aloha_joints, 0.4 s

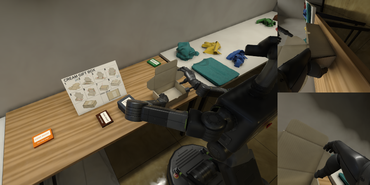R joints 29 22 -59 123 -46 -83 76, 484 -76 195, 78 0 -62, 60 -25 76, 87, tips 15 -6 124, 21 96 125, 4 96 125, -13 96 122, -28 96 107. L joints 89 41 -129 108 -12 -23 45, 480 108 21, 67 4 -74, -5 100 1, 6, tips 13 -35 124, 21 -55 124, 4 -57 124, -12 -57 122, -28 -57 109. Torso joints 296. Base. Camera -121 620 943, 61 -34 -72, -52 -85 -4
[1.552, 0.715, -2.258, 1.893, -0.207, -0.409, 0.785, 0.06, 0.013, -0.035, 0.124, 0.021, -0.055, 0.124, 0.004, -0.057, 0.124, -0.012, -0.057, 0.122, -0.028, -0.057, 0.109, 0.505, 0.383, -1.022, 2.155, -0.807, -1.442, 1.328, 0.90, 0.015, -0.006, 0.124, 0.021, 0.096, 0.125, 0.004, 0.096, 0.125, -0.013, 0.096, 0.122, -0.028, 0.096, 0.107, 0.296, 0.000, 0.000, 0.000]

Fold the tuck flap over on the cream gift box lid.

[1.496, 0.728, -2.226, 1.873, -0.267, -0.406, 0.788, 0.00, 0.016, -0.047, 0.121, 0.021, -0.052, 0.123, 0.004, -0.056, 0.124, -0.012, -0.056, 0.121, -0.028, -0.057, 0.109, 0.680, 0.489, -1.064, 2.047, -0.847, -1.036, 1.376, 0.87, 0.015, -0.002, 0.124, 0.021, 0.096, 0.125, 0.004, 0.096, 0.125, -0.013, 0.096, 0.122, -0.028, 0.097, 0.106, 0.296, 0.000, 0.000, 0.000]
